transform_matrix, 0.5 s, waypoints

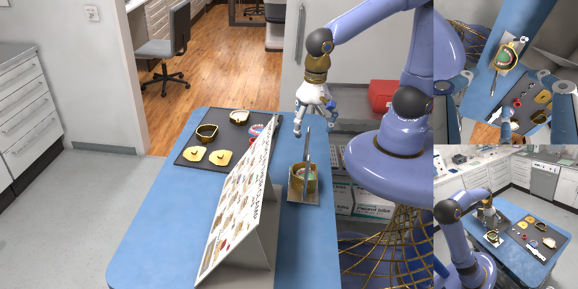R 375 162 228, 1 0 -100, 100 -1 1, 92, tips 0 -59 147, 45 26 147, -44 26 147. Base. Camera 438 1064 779, 19 -80 -57, -98 -21 -4
matrix: 0.012 1.000 0.010 0.375 1.000 -0.012 -0.001 0.162 0.000 0.010 -1.000 0.228; gripper: 0.092; thumb: 0.000 -0.059 0.147; index: 0.045 0.026 0.147; middle: -0.044 0.026 0.147
base: 0.000 0.000 0.000

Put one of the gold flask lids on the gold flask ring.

matrix: -0.003 1.000 0.008 0.457 1.000 0.003 -0.001 0.096 -0.001 0.008 -1.000 0.217; gripper: 0.051; thumb: 0.000 -0.041 0.143; index: 0.024 0.014 0.133; middle: -0.024 0.014 0.133
